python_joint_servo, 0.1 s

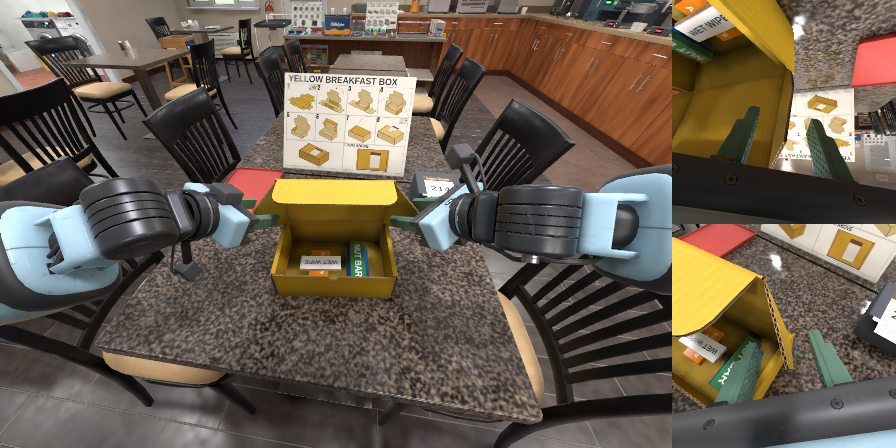R joints 134 53 -104 127 -138 50 53, 565 -136 920, 72 38 -58, 58 -78 21, 50. L joints 95 50 -59 127 43 -67 33, 567 140 920, 72 -38 -58, 57 80 18, 50. Torso joints 315. Base. Head 0 44. Camera 224 0 1219, 72 0 -69, 0 -100 0
right.servo_j([2.345, 0.918, -1.822, 2.223, -2.407, 0.870, 0.933])
right.gripper.move(0.050)
left.servo_j([1.664, 0.867, -1.031, 2.217, 0.759, -1.165, 0.570])
left.gripper.move(0.050)
torso.move(0.315)
base.move(0.000, 0.000, 0.000)
head.move(0.000, 0.767)

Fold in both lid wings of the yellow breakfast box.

right.servo_j([2.345, 0.918, -1.822, 2.225, -2.407, 0.871, 0.933])
right.gripper.move(0.010)
left.servo_j([1.669, 0.870, -1.033, 2.210, 0.777, -1.155, 0.544])
left.gripper.move(0.010)
